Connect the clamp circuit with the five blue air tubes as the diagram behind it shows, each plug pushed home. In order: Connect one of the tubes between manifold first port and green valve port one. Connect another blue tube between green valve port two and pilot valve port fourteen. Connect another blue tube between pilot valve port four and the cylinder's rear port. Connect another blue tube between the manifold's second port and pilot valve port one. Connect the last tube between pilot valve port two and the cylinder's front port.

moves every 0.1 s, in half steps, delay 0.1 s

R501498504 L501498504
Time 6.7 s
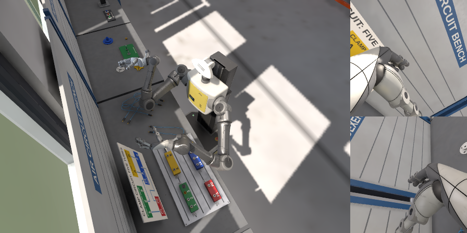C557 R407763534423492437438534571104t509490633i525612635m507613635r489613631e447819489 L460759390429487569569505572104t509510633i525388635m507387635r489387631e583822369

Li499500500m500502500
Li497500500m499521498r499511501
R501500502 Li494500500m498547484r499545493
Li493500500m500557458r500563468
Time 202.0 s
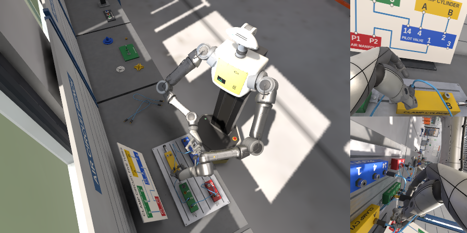C557 R531817382453550427583497444001t518538621i520562623m507549567r489547560e485789503 L506822357457572554578500562014t516471622i518428623m507453581r489456571e627790385

R533552496500482500500t499527487e519522499 L570440447479528485500
R519536499t498527487e515518501 L580438439472536483500
R506518500500496500500t498527487i504475484e509510501 L587442436468540483500
Rt497522490i503480488e504504500 L591446437466542483500
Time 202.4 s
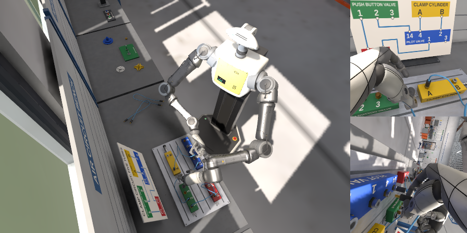C557 R536825381459550424587497451001t518538622i520562623m507549567r489547560e488793503 L520812346474584548589501546014t516471622i518428623m507453581r489456571e632780377

Rt496517493i502485492m500500499r500500499 L593450436464542484500
Rt496513495i501489495 L596454437463542487500
Rt496513495 L598456438462542491500
Rt495513495m500500501 L601460440463542493500
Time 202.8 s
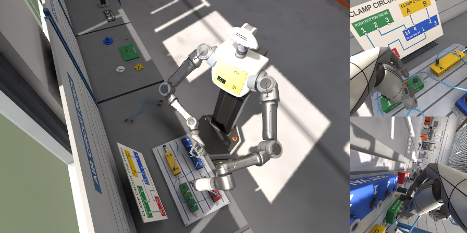C557 R536825381459550423587497452002t518538622i519562624m507549566r489547559e488794503 L542802330495596526599501515014t516471622i518428623m507453581r489456571e641764369

Rt496513495i502488494r500500501 L594464444464538497500
Rt496513495 L583470453470534499500
Rt496513495 L564480465476526499500
Rt496513495 L541486478485518499500
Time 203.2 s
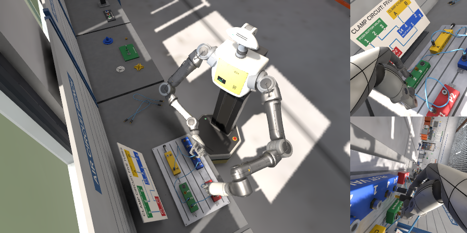C557 R536825381459550423587497452002t518538622i520562624m507549567r489547560e488794503 L559796318500600505600501491014t516471622i518428623m507453581r489456571e650758367

R499500503t496513495 L522492490491510499500
Rt496513495
Rt496513495
Rt496513495
Rt496513495
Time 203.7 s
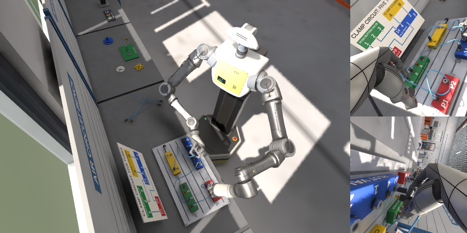C557 R536825381459550423587497452002t518538622i520562624m507549567r489547560e488794504 L562795316500600501599500486014t516471622i518428623m507453581r489456571e651757367

Rt496513495
Rt496513495
R500498504t496513495 L500496504
Rt496513495
Rt496513495
Rt496513495
Rt496513495 L500498504
R500498504497500499500t496513495
R500502504490502497500t496513495
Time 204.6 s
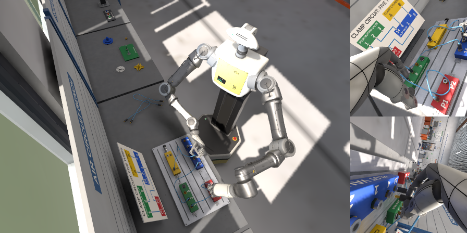C557 R536825381460549423587496452002t518538622i520562624m507549567r489547560e488794504 L562795317500600501599500486014t516471622i518428623m507453581r489456571e651757367

R500506506486502497500t496513495
R500508506489500498500t496514494i502487493
R500508506t496513495i502488494
R499510503498500501500t496513495
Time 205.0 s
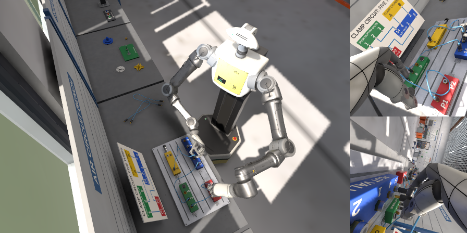C557 R536827382460545420587491452002t518538622i520562624m507549567r489547560e493801509 L562795317500600501599500486014t516471622i518428623m507453581r489456571e651757367

R499510503t496513495i501488494
R501512502t496513495
R499514503t496514494i501487493
R498514501t497517493i503484491
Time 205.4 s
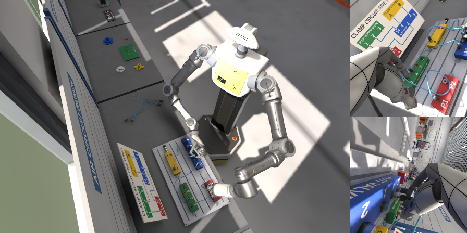C557 R536829381460544420587492452002t518538622i519562624m507549567r489547560e494802510 L562795317500600501599500486014t516471622i518428623m507453581r489456571e651757367

R500512500t497520492i504481489
R499512503t498523490i504479487
Rt498525489i503478486
Rt499528487i505476484
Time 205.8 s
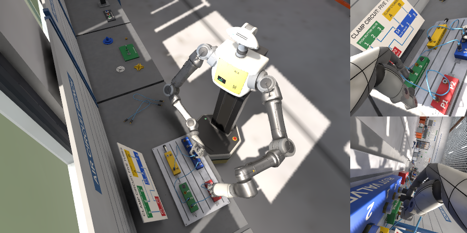C557 R536830382460544420587492452001t518538621i519561623m507549567r489547560e495803510 L562795317500600501599500486014t516471622i518428623m507453581r489456571e651757367

Rt499528487
R499504503t499528487
R499500503t499528487
Rt499528487
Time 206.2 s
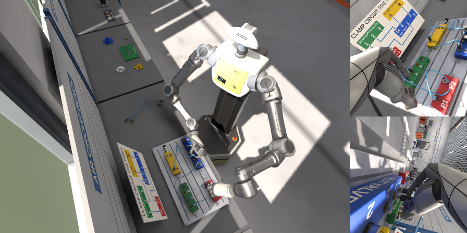C557 R536830382460544420587492452001t518538621i519561623m507549567r489547560e495803510 L562795317500600501599500486014t516471622i518428623m507453581r489456571e651757367

Rt499528487
R501500502t499528487
Rt499528487
R499498503t499528487
Rt499528487
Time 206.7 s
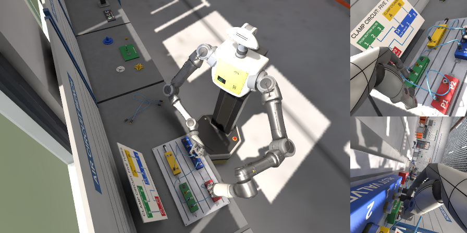C557 R536829382460545420587492451001t518538622i519561623m507549567r489547560e495803510 L562795317500600501599500486014t516471622i518428623m507453581r489456571e651757367

Rt499528487
Rt499527487
Rt499523490i504480489
Rt499509497i501492496
R501500502t500499500i500499500
R501498502i500500499
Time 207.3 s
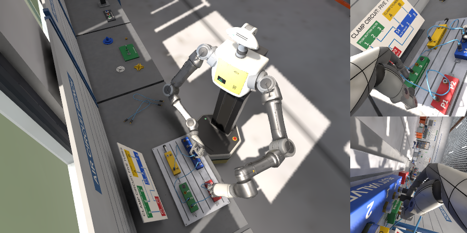C557 R536829382460544420587492452004t517536622i519563623m507549567r489547560e495803510 L562795317500600501599500486014t516471622i518428623m507453581r489456571e651757367

R501496502i500500499
R500486500504500500500t500500499i500501500
R500476500510500503500t500498500i500502500
R499470498513500506500t499495500i499506500m500499503r500499503
R497472499513500506500t499494500i499506500m500498507r500499505
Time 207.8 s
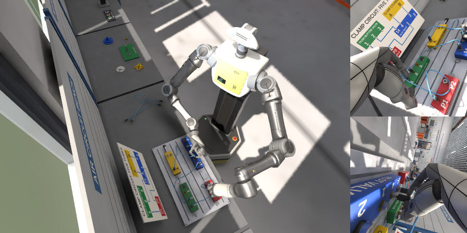C557 R536827381459547422587495451006t517534622i519565623m507549567r489547560e490796505 L562795317500600501599500486014t516471622i518428623m507453581r489456571e651757367

R498480501510500503500t499497500m500498508r500499506
Rt500500501m500499508r500499505
Rr500498505
Rt500501500m500500503r500498504
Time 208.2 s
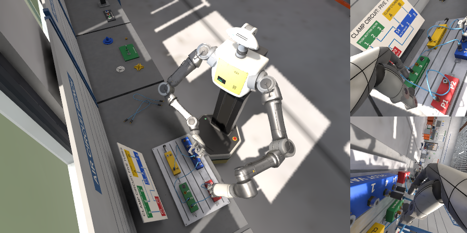C557 R536824381458551425587499451011t516531622i518570623m507546577r489545567e486791502 L562795317500600501599500486014t516471622i518428623m507453581r489456571e651757367

Rt500502500m499501502r500499503
R501500504501500502500t501505500i501496501
R501500504501498502500t501505500
Rt501505500i500495500
Rt501505500i500494500
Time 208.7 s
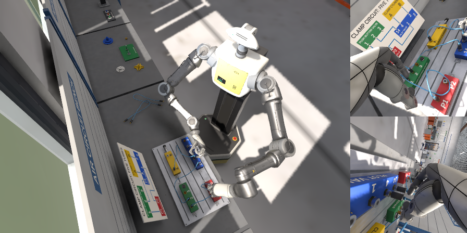C557 R536824381458551425588500452005t517536622i519567624m506547580r489544571e486790502 L562795317500600501599500486014t516471622i518428623m507453581r489456571e651757367

Rt501505500i500494500
R499498503t501505500i501494500
R499500503t501505500i501494499
R499502503t501505500i501494499
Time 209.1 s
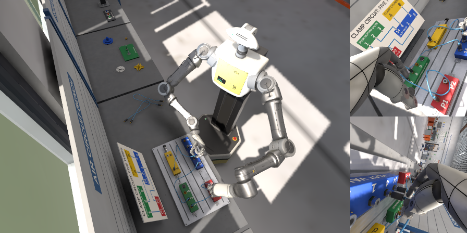C557 R536824381458551425588500452000t518541622i519562624m506547580r489544571e486790502 L562795317500600501599500486014t516471622i518428623m507453581r489456571e651757367

R501506502t501505500i501494499
R501508502t501505498i501495497
R499514503t501507497i501493496m500500499r500500499
R499518503t501507497m500500498r500500498
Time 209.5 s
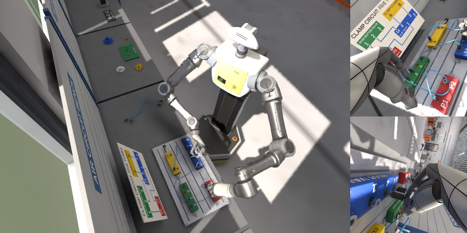C557 R536824381458550424588500452000t518543623i520559625m506547580r489544571e487791502 L562795317500600501599500486014t516471622i518428623m507453581r489456571e651757367

R499526503t501507498
R497532503t501507498m500500498r500500498
R496532501t501507498
R496534501
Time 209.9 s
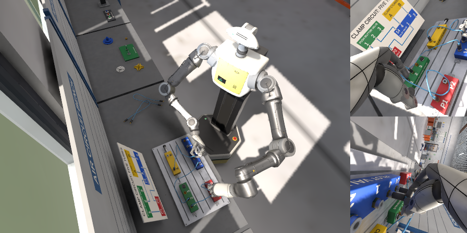C557 R536826381458550424588500452000t518543622i519559624m506547577r489544569e488793502 L562795317500600501599500486014t516471622i518428623m507453581r489456571e651757367

R498536501
R498534501t501509498i501492497m500500499r500500499
R499528503t501510498i501491497
R497520503t501512497i502491496m500500498r500500499
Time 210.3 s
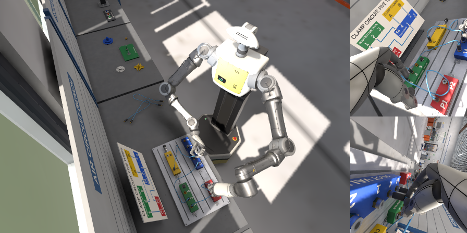C557 R536826381458549424588500452000t518542622i519558624m507547577r489544568e488793502 L562795317500600501599500486014t516471622i518428623m507453581r489456571e650757367

R497514503
R497508503t501513496i502489494r500500499
R499506503t502514496
Rt501514495i502488493m500500499r500501499
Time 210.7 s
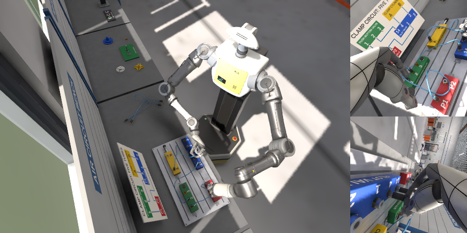C557 R536826381458551424588500452000t518543622i519558624m507547575r489544567e487792502 L562795317500600501599500486014t516471622i518428623m507453581r489456571e651757367

Rt501510497i502491496
Rt501507498i501494497
Rt501507498m500500501r500500501
R499502503t500503499i500498498m500500502r500499502 L500498504496496500500
R500498504t499494500i499506499m500500502r500499503 L497496510489488500500
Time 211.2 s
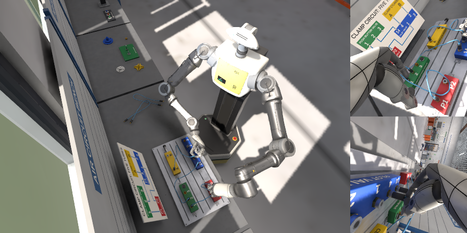C557 R536826381458551425588500452000t518543622i519559624m507547575r489545567e487792502 L562795317500600501599500486014t516471622i518428623m507453581r489456571e651757367

R501496504t498487500i499512500m500500502r500499504 L496494519479478502500
R501496504t498486500i499512500m500500502 L495492526468468501500
Rt499491500i499508500m500500502r500500502 L494488534461460498500
Rt499497500m500500502 L489488538455454496500
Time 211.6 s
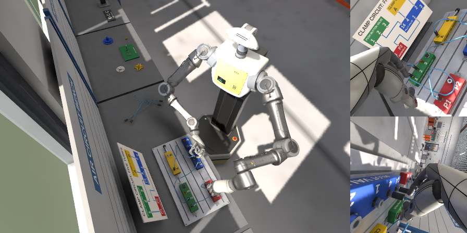C557 R536826381458551425588500452013t516530622i518571624m507547577r489543571e487791502 L561794319502599484600499505014t516471622i518428623m507453581r489456571e661760370

R498492507m500500502 L485490538453450490500
R496486512 L480492538454450486500
R490474519504508499500m500500501 L481492535455450483500
R483464524509518495500 L483492532458450480500
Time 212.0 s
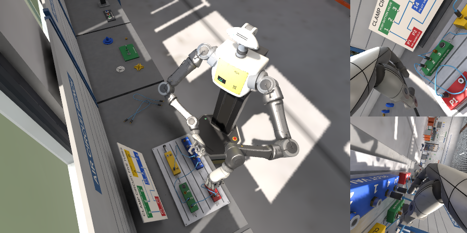C557 R536824383458551425587500451015t516529622i518573624m507547580r489544571e485790503 L559792325519588457592499539014t516471622i518428623m507453581r489456571e656767371

R476458526515530490500e482468486 L487492527464456479500
R465460526522542485500 L489494521473466480500
R457464523524552480500 L492496514483478485500
R454468520524558474500 L497498508492488490500
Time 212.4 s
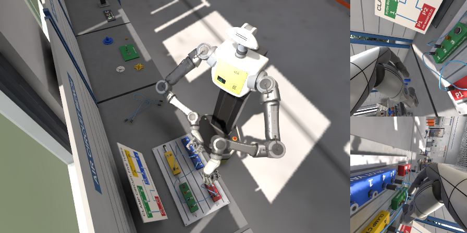C557 R529817388447563443574500432015t516529622i518573624m507547580r489544571e482785500 L558790330542574447578501563014t516471622i518428623m507453581r489456571e641770372

R451472517523560470500 L500498504
R447474514520560469500
R445478513516562468500 L501498502499500498500
R440480512512562465500e509500486
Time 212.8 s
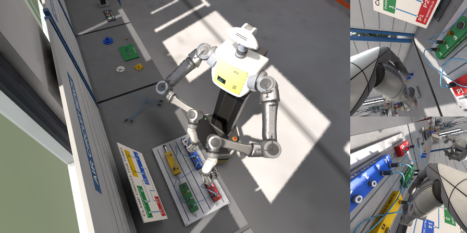C557 R519812393446581477540500408015t516529622i518573624m507547580r489544571e484785496 L558790330546571447576500565014t516471622i518428623m507453581r489456571e639770372

R437482514508562465500
R437484514505560464500
R437486516501560463500 L500498504
R436486516497560465500
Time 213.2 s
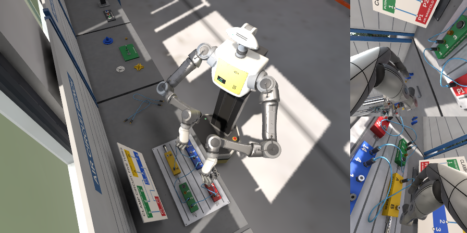C557 R507810396465594501498500400015t516529622i518573624m507547580r489544571e486786496 L558790330546571446576500565014t516471622i518428623m507453581r489456571e639770372

R434488517492560467500
R434490517489560466500
R434490517483560468500
R436492518481560469500
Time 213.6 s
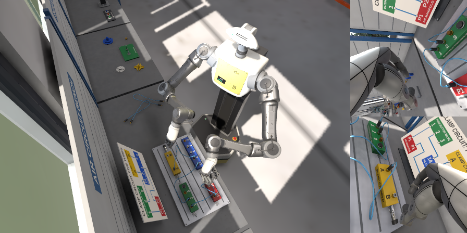C557 R494807399492600504456500410015t516529622i518573624m507547580r489544571e488791500 L557790330546571447576500565014t516471622i518428623m507453581r489456571e639770372

R437494520478560472500e511526524
R437494520475560475500
R437494520472560478500
R441496520469560480500
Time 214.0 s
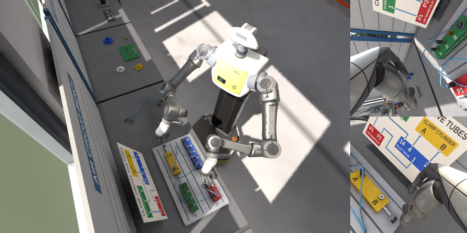C557 R482806402511598487422500437015t516529622i518573624m507547580r489544571e491798505 L557790330546571447576500565014t516471622i518428623m507453581r489456571e639770372

R441496520468560484500
R443498520467558487500
R449498518467554493500
R458498514471546496500e529526508
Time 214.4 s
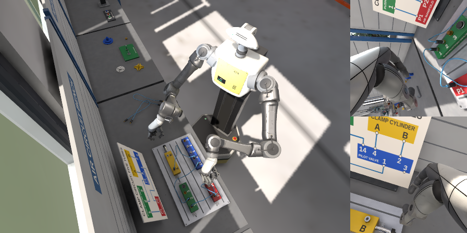C557 R469805405511591460403501474015t516529622i518573624m507547580r489544571e498805509 L557790330546571447576500565014t516471622i518428623m507453581r489456571e639770372

R470498512478536498500e519518504
R481500507487524499500e513510499
R491500504494512500500e509506496
hold
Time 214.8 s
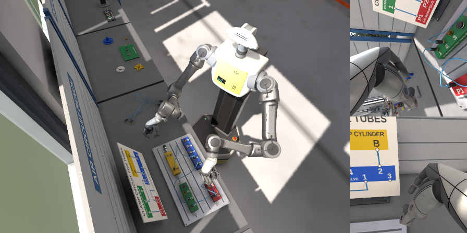C557 R463805406503584447400501495015t516529622i518573624m507547580r489544571e501808510 L557790330546571447576500565014t516471622i518428623m507453581r489456571e639770372

hold
hold
B500499497
B499497486
B498494470
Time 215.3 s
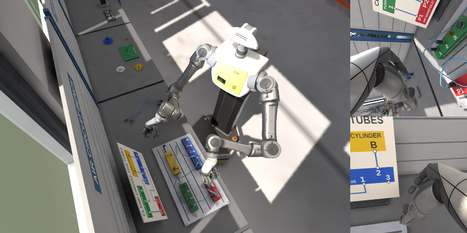C557 R462805407501584446400500498015t516529622i518573624m507547580r489544571e501808512 L556790330546571446576500565014t516471622i518428623m507453581r489456571e637770372

B497491454
B496488442
B495486432
B495485428
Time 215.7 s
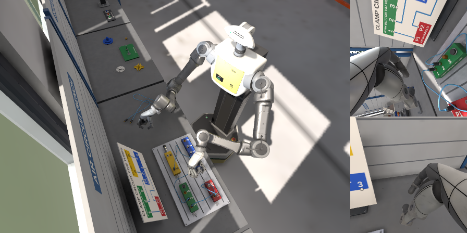C557 R446805433494584446401500512015t516529622i518573624m507547580r489544571e500808534 L529790344538571440584500554014t516471622i518428623m507453581r489456571e612770374

B495485428
B496486433
B496488441
B497490454
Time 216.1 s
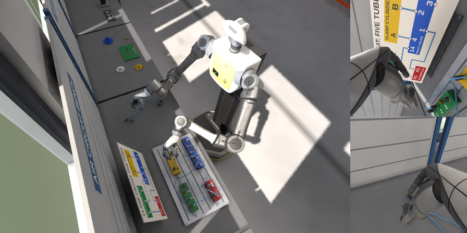C557 R430805474483584448405500531015t516529622i518573624m507547580r489544571e502808560 L493790370526571434593500536014t516471622i518428623m507453581r489456571e582770382

B498493469
B500497486
hold
hold
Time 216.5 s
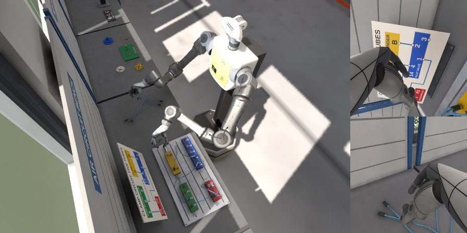C557 R426805490479584449408500538015t516529622i518573624m507547580r489544571e504808568 L481790382521570432596500529014t516471622i518428623m507453581r489456571e573770386

R504498499
hold
hold
hold
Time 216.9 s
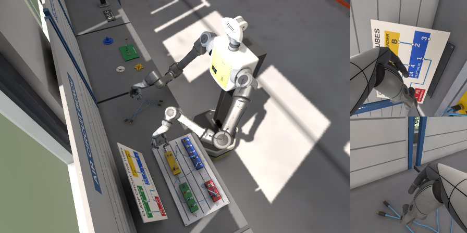C557 R427805489479584450408500538015t516529622i518573624m507547580r489544571e504808568 L482790381520571432596500529014t516471622i518428623m507453581r489456571e573770386

hold
hold
R499510496
R496524489
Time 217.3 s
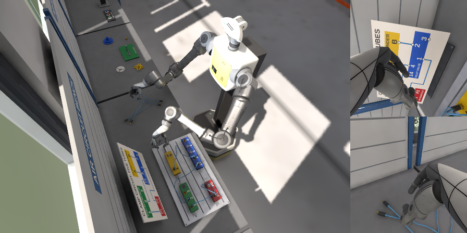C557 R427805489479584450408500538015t516529622i518573624m507547580r489544571e504809568 L482790381520571432596500529014t516471622i518428623m507453581r489456571e573770386

R489550476
R485572467
R480592460500498500500e512508480
R480602459e510504477
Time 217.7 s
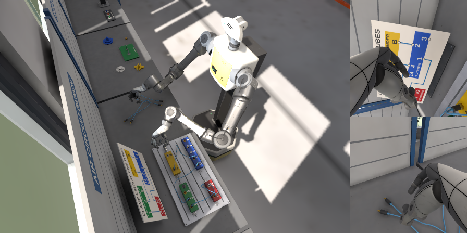C557 R424817483480584450407500538015t516529622i518573624m507547580r489544571e507810564 L482790381520571432596500529014t516471622i518428623m507453581r489456571e573770386

R483596462e510504475
R487580471
R493554481
R496532491
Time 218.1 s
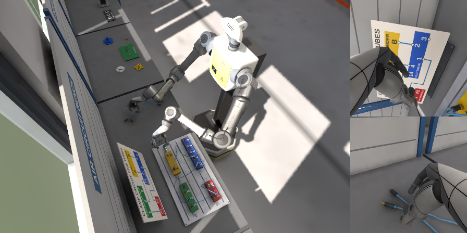C557 R420834477480584450407500537015t516529622i518573624m507547580r489544571e508811561 L482790381520571432596500529014t516471622i518428623m507453581r489456571e573770386

hold
R503504501
R503498501
hold
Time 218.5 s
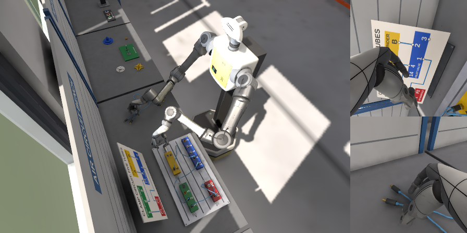C557 R420839475480584450407500537015t516529622i518573624m507547580r489544571e509811559 L482790381520571432596500529014t516471622i518428623m507453581r489456571e573770386

hold
R501498502
R499500498
R498506494
R494514483498498501500
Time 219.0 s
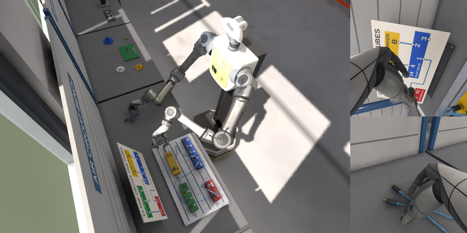C557 R419839475480584450407500537015t516529622i518573624m507547580r489544571e509811559 L482790381520571432596500529014t516471622i518428623m507453581r489456571e573770385

R489524472e486484475
R486528469e475476475
R487528471e475474475
R490526478
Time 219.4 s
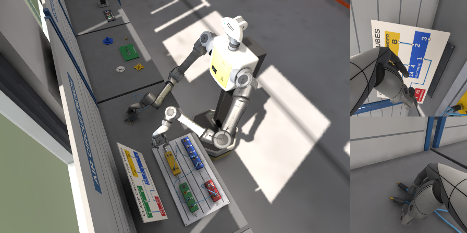C557 R416845468480584449407500537015t516529622i518573624m507547580r489544571e505808554 L482790381520571432596500529014t516471622i518428623m507453581r489456571e573770386

R494520483
R496516491
R498508494
R499506496
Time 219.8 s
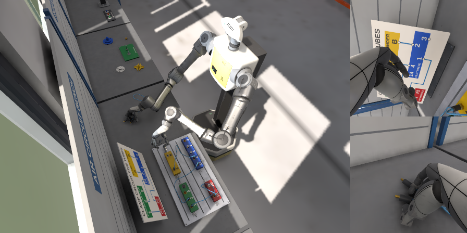C557 R415849465480584449407500537015t516529622i518573623m507547580r489544571e505806551 L482790381520571432596500529014t516471622i518428623m507453581r489456571e573770386

hold
hold
hold
Ri500500501
hold
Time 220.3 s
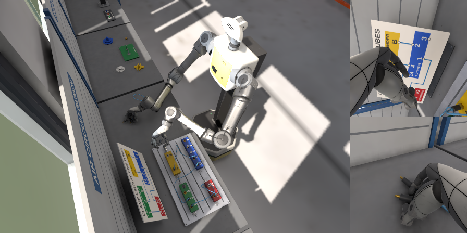C557 R415849465480584449407500537014t516529622i518572623m507547580r489544571e505806550 L482790381520571432596500529014t516471622i518428623m507453581r489456571e573770386

hold
hold
Rt500500501
Rt500502501i500497500
